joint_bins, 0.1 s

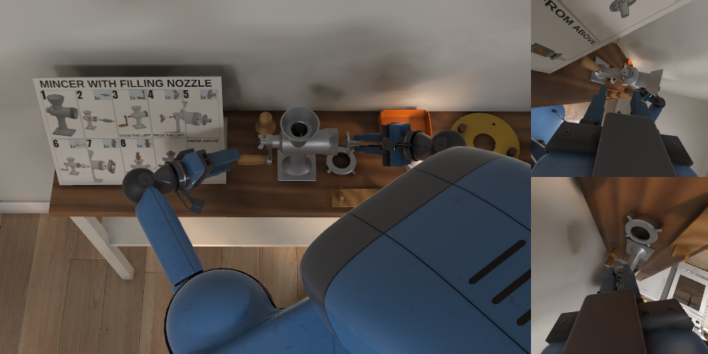R joints 16 0 105 48 -82 70, 530 -175 130, 50 63 -60, -82 10 -57, 16. L joints 17 8 95 66 -95 4, 533 143 169, 28 -86 -42, -1 -44 90, 45. Torso joints 696. Base. Camera -56 197 1424, 39 -9 -92, -21 -98 1

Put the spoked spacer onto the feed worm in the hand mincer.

128 130 127 130 125 133 0 128 128 128 128 128 128 121 128 128 128 128
